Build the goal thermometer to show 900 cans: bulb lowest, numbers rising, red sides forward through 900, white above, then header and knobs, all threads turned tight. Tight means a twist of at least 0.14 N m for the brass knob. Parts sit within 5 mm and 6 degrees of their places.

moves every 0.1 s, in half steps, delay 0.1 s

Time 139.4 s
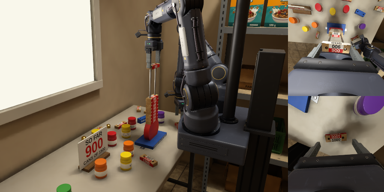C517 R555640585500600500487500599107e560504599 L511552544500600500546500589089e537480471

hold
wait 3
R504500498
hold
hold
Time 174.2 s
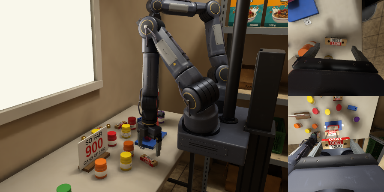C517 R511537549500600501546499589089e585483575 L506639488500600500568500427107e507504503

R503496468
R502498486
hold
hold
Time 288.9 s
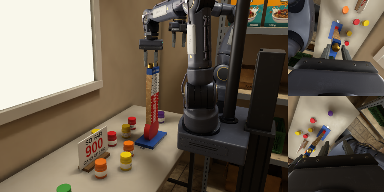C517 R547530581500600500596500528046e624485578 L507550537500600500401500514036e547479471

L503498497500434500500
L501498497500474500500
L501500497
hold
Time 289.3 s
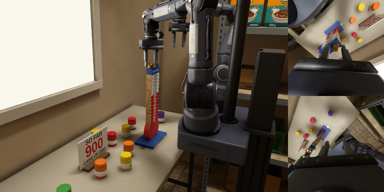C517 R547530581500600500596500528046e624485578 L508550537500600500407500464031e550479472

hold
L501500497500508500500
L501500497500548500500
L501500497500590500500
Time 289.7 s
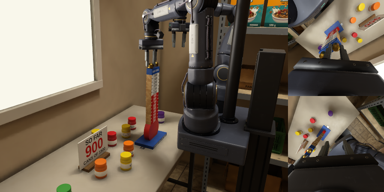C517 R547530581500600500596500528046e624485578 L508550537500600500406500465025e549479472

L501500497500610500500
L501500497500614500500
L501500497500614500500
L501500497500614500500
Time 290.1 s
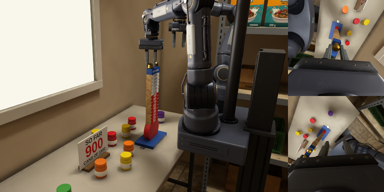C517 R547530581500600500596500528046e624485578 L508550537500600500407500537025e545479470

L501500497500616500500
L501500497500612500500e489502494
L501500497500612500500
L501500497500616500500
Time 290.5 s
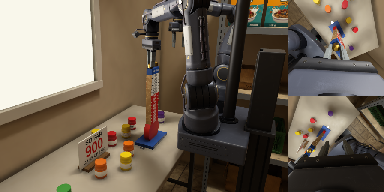C517 R547530581500600500596500528046e624485578 L508550537500600500464500593025e542479468

L499500498500616500500
L499500498500612500500
L499500498500616500500
L499500498500616500500
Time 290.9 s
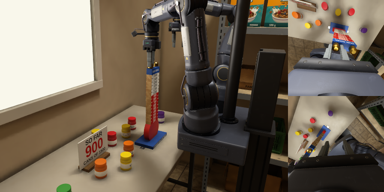C517 R547530581500600500596500528046e624485578 L508550537500600500545500589025e539480466

L499500498500616500500
L499500498500616500500
L499500498500616500500
L501500497500612500500e495500498
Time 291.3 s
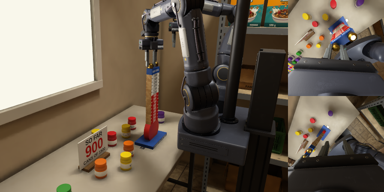C517 R547530581500600500596500528046e624485578 L508550537500600500597500525025e535480465

L501500497500614500500
L501500497500612500500
L501500497500614500500
L502500499500614500500
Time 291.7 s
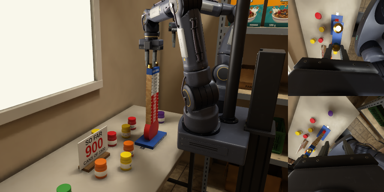C517 R547530581500600500596500528046e624485578 L508550537500600500584500446025e534481464

L502500499500614500500
L502500499500616500500
L501500497500614500500
L501500497500614500500
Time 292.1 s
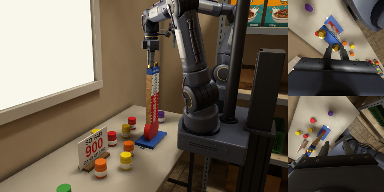C517 R547530581500600500596500528046e624485578 L508550537500600500516500401025e531481463

L501500497500614500500
L501500497500608500500
L501500497500568500500
L501500497500528500500
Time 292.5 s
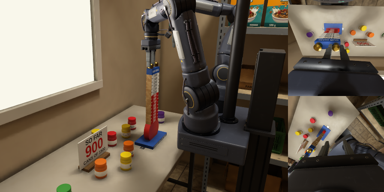C517 R547530581500600500596500528046e624485578 L508550537500600500440500420025e528482462

hold
hold
L501500497500500500511
hold
hold
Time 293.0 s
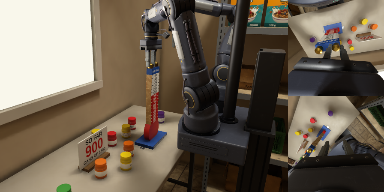C517 R547530581500600500596500528046e624485578 L508550537500600500430500428025e528482462

hold
L502500499500492500500
L502498499500450500500e512496503
L502498499500406500500
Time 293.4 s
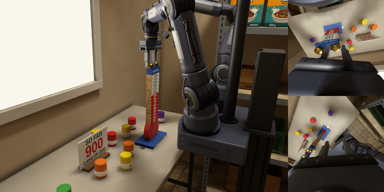C517 R547530581500600500596500528046e624485578 L507550537500600500432500427036e528482462

L504498498501386502500
L503500497501380502500
L501498497500380500500
L501498497500376500500
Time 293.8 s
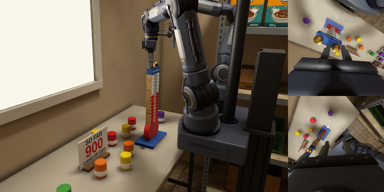C517 R547530581500600500596500528046e624485578 L508550537500600500500500400036e531481463

L501500497500380500500
L501500497500378500500
L502498499500380500500
L502498499500378500500
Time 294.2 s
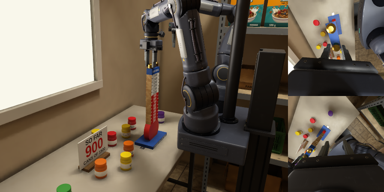C517 R547530581500600500596500528046e624485578 L507550537500600500578500437036e533481464

L501498497500380500500
L501500497500378500500e519496507
L504500498500380500500
L504498498500382500500
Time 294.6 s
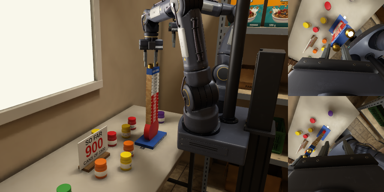C517 R547530581500600500596500528046e624485578 L507550537500600500598500522036e536480465

L501498497500380500500
L501500497500380500500
L502500499500380500500
L502498499500380500500
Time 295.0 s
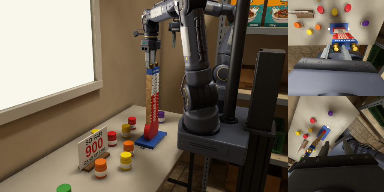C517 R547530581500600500596500528046e624485578 L507550537500600500545500589036e539480466

L501498497500378500500
L501500497501382502500e521498508
L501500497501378502500
L504498498500380500500
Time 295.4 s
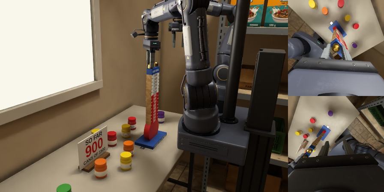C517 R547530581500600500596500528046e624485578 L507550537500600500460500592036e542479468

L501498497500380500500
L501498497500380500500
L501498497500382500500
L504500498500386500479
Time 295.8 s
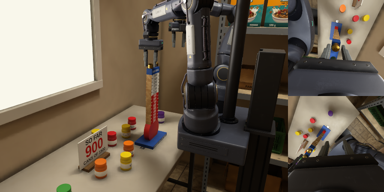C517 R547530581500600500596500528046e624485578 L507550537500600500404500528036e546479470

L502500499500426500500
L501500497500472500500
L501498497
hold
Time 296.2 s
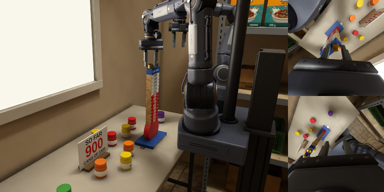C517 R547530581500600500596500528046e624485578 L508550537501600500403500474034e548479472

hold
L501498497501508502500
L501498497501548502500
L501498497500590500500
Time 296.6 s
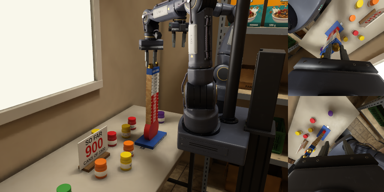C517 R547530581500600500596500528046e624485578 L508550537500600500403500476025e548479472

L501498497500608500500
L501498497500614500500e485500491
L501498497500616500500
L501498497500616500500
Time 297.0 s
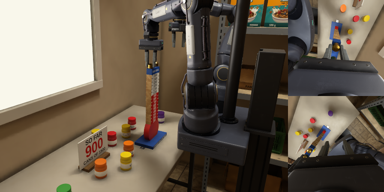C517 R547530581500600500596500528046e624485578 L508550537500600500411500546025e545479469

L501498497500616500500
L501498497500614500500
L501498497500616500500
L501498497500614500500
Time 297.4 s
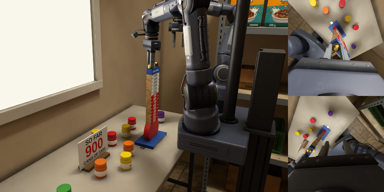C517 R547530581500600500596500528046e624485578 L508550537500600500476500597025e541479467

L501498497500614500500
L501498497500616500500
L501498497500614500500
L501498497500614500500
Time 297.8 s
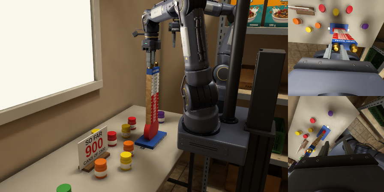C517 R547530581500600500596500528046e624485578 L508550537500600500564500577025e537480465

L501498497500616500500e493502499
L501498497500616500500
L501498497500616500500
L501498497500616500500
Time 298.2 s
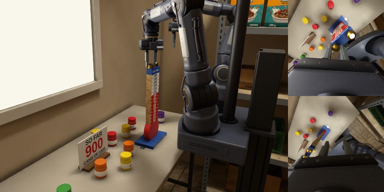C517 R547530581500600500596500528046e624485578 L508550537500600500599500514025e536480465

L501498497500616500500
L501498497500614500500
L501498497500616500500
L501498497500618500500
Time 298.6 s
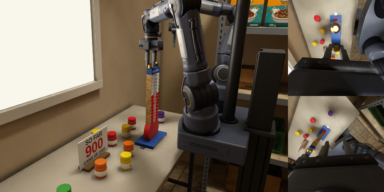C517 R547530581500600500596500528046e624485578 L508550537500600500577500437025e533481464

L502498499500618500500
L502498499500618500500
L502500499500618500500
L502500499500612500500e495500498
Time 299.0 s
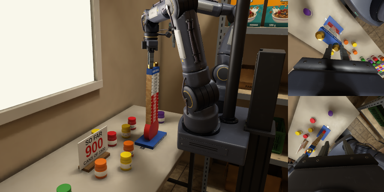C517 R547530581500600500596500528046e624485578 L507550537500600500504500400026e530482463

L501500497500594500500
L501500497500568500500
L501500497500542500500
L501500497500526500500
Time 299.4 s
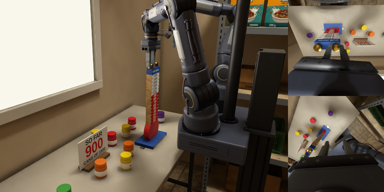C517 R547530581500600500596500528046e624485578 L508550537500600500442500419025e529482463

L501500497500514500500
hold
hold
L503498497500504500500
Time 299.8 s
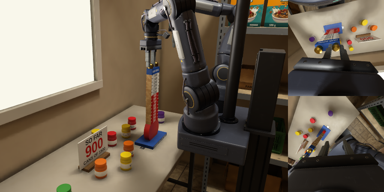C517 R547530581500600500596500528046e624485578 L507550537500600500433500426025e529482463

L503498497500506500500
hold
hold
L501498497500502500521
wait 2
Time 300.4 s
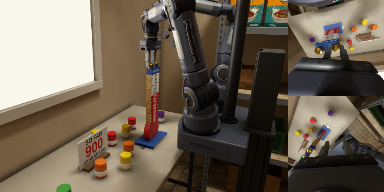C517 R547530581500600500596500528046e624485578 L508550537501600500431500428025e529482463

hold
hold
hold
hold
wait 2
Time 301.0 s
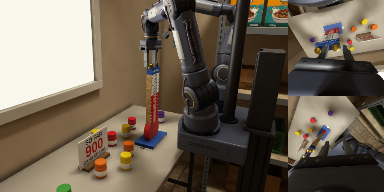C517 R547530581500600500596500528046e624485578 L507550537501600500431500428046e528482462

hold
L499484494
L496466486501498502500
L487454466501490502500
L474452444500478500500
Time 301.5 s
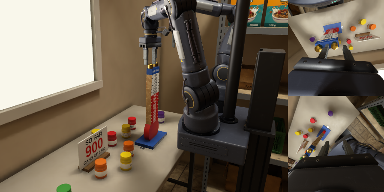C517 R547530581500600500596500528046e624485578 L507546535500600500431500427046e529482461

L460458417500464500500
L452470403500458500500
L455484406500460500500
L463492422500466500500
